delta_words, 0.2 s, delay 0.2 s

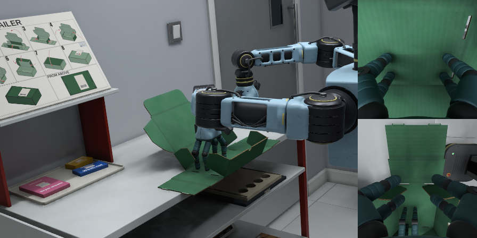R 192 467 1663, 0 100 0, 79 0 -61, 45, tips 19 -32 121, 19 29 122, -19 30 121, -19 -29 120. L 47 545 1523, 0 100 0, -62 0 -79, 81, tips 19 49 131, 19 -49 131, -19 -49 131, -19 48 131. Base. Camera 1412, -3 25 97, 99 11 0

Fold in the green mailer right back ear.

R left 25 down 2 away 6 tipaway 1 ccw 26 close 12t500509490i500493490m500491489r500509489 L right 1 down 11 tipaway 0 open 4t501499501i500495500m500500500r500499501 B500500500
